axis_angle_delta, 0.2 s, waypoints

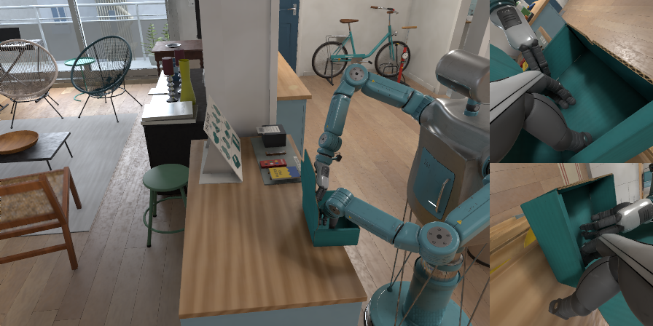R 531 -137 905, 49 -17 -85, 1 98 -20, 62, tips 15 8 124, 21 88 125, 4 84 125. L 514 38 878, 7 0 -100, 1 100 0, 54, tips 16 -14 124, 20 -82 125, 4 -86 126. Base. Camera 876 1012 1737, -7 -86 -50, -100 9 -2

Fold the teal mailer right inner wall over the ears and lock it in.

right position: 0.4 -0.3 -0.1; rotation: 0.40 0.08 -0.91 0.3; gripper: 4.5; thumb: 0.1 0.0 0.0; index: -0.1 -1.6 -0.1; middle: 0.0 -0.2 0.0
left position: -0.1 0.6 -1.8; rotation: 0.85 0.52 0.05 1.7; gripper: 6.1; thumb: 0.1 0.8 0.0; index: 0.1 0.3 0.0; middle: 0.0 0.0 0.0
base: 0.0 -0.1 0.1
